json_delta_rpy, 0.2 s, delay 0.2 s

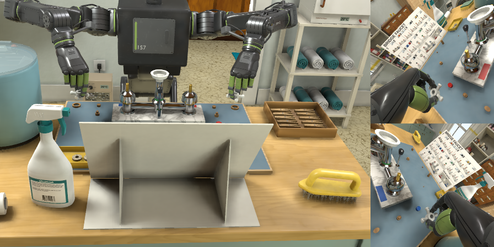R 526 -240 123, 0 0 -100, 86 52 0, 7, tips 15 31 124, 15 61 125, 7 44 63, -10 41 57, -21 41 51. L 525 251 123, 0 -1 -100, -88 48 -1, 5, tips 13 -32 123, 22 -61 125, 7 -44 65, -10 -41 58, -22 -41 52. Base. Camera 1774 -72 744, -86 11 -50, 9 99 7

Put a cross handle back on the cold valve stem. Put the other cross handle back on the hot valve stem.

{"right": {"position": {"x": -7.8, "y": 44.7, "z": 12.9}, "rotation": {"roll": 0.0, "pitch": 0.2, "yaw": 3.0}, "grip": 0.00}, "left": {"position": {"x": -6.9, "y": -44.3, "z": 12.9}, "rotation": {"roll": 0.1, "pitch": 0.0, "yaw": -4.8}, "grip": 0.00, "thumb": {"thumb_x": -0.7, "thumb_y": 2.2, "thumb_z": 1.2}, "index": {"index_x": -1.2, "index_y": -3.0, "index_z": 2.1}, "ring": {"ring_x": 0.1, "ring_y": -1.1, "ring_z": -0.2}, "little": {"little_x": -0.5, "little_y": -1.3, "little_z": -1.1}}}
